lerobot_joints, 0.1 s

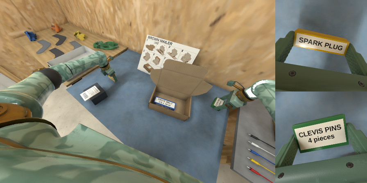R joints 60 35 -46 51 97 -95 -36, 595 -353 75, 10 24 -97, 93 -37 1, 84. L joints 57 51 -59 67 93 -80 15, 557 428 59, 20 -6 -98, -32 -95 -1, 89. Torso joints 351. Base. Camera 130 28 599, 55 22 -80, 37 -93 0
{"right_j1.pos": 59.9, "right_j2.pos": 35.4, "right_j3.pos": -45.8, "right_j4.pos": 51.2, "right_j5.pos": 97.3, "right_j6.pos": -95.4, "right_j7.pos": -35.7, "right_grip.pos": 77, "left_j1.pos": 56.9, "left_j2.pos": 51.2, "left_j3.pos": -59.4, "left_j4.pos": 67.1, "left_j5.pos": 92.9, "left_j6.pos": -79.9, "left_j7.pos": 14.8, "left_grip.pos": 81, "t1.pos": 351.4, "forward.pos": 0.0, "left.pos": 0.0, "turn_left.pos": 0.0}

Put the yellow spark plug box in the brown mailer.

{"right_j1.pos": 59.9, "right_j2.pos": 35.5, "right_j3.pos": -45.8, "right_j4.pos": 51.3, "right_j5.pos": 97.3, "right_j6.pos": -95.5, "right_j7.pos": -35.6, "right_grip.pos": 68, "left_j1.pos": 58.1, "left_j2.pos": 52.5, "left_j3.pos": -59.1, "left_j4.pos": 69.3, "left_j5.pos": 94.5, "left_j6.pos": -82.7, "left_j7.pos": 16.7, "left_grip.pos": 72, "t1.pos": 351.4, "forward.pos": 0.0, "left.pos": 0.0, "turn_left.pos": 0.0}
